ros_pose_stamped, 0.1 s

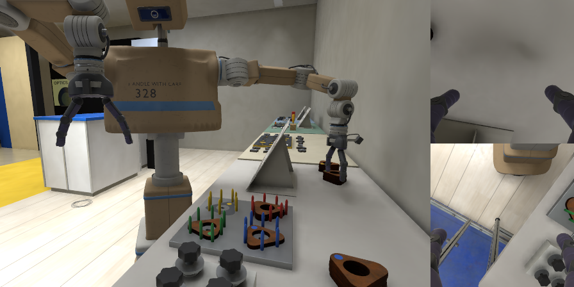R 375 -163 267, 0 0 -100, 0 100 0, 126, tips 0 -74 146, 0 74 147. L 216 613 90, 1 -1 -100, 97 -25 1, 102, tips 0 59 146, 0 -59 146. Base. Camera 984 -7 352, -96 21 -17, 21 98 0
right_pose: {position: {x: 0.3751, y: -0.1626, z: 0.2669}, orientation: {x: 0.000, y: -1.000, z: 0.000, w: 0.001}}
right_gripper: {position: 0.1261}
right_thumb: {thumb_x: 0.0000, thumb_y: -0.0744, thumb_z: 0.1461}
right_index: {index_x: 0.0000, index_y: 0.0737, index_z: 0.1467}
left_pose: {position: {x: 0.2165, y: 0.6134, z: 0.0896}, orientation: {x: 0.789, y: 0.614, z: 0.000, w: 0.005}}
left_gripper: {position: 0.1016}
left_thumb: {thumb_x: 0.0000, thumb_y: 0.0592, thumb_z: 0.1463}
left_index: {index_x: 0.0000, index_y: -0.0590, index_z: 0.1461}
base: {forward: 0.0000, left: 0.0000, turn_left: 0.000}

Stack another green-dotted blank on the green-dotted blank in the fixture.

right_pose: {position: {x: 0.3753, y: -0.1626, z: 0.2669}, orientation: {x: 0.000, y: -1.000, z: 0.000, w: 0.001}}
right_index: {index_x: 0.0000, index_y: 0.0736, index_z: 0.1468}
left_pose: {position: {x: 0.1719, y: 0.6578, z: 0.0845}, orientation: {x: 0.813, y: 0.583, z: 0.001, w: 0.000}}
left_thumb: {thumb_x: 0.0000, thumb_y: 0.0591, thumb_z: 0.1464}
left_index: {index_x: 0.0000, index_y: -0.0591, index_z: 0.1460}
base: {forward: 0.0000, left: 0.0001, turn_left: 0.000}
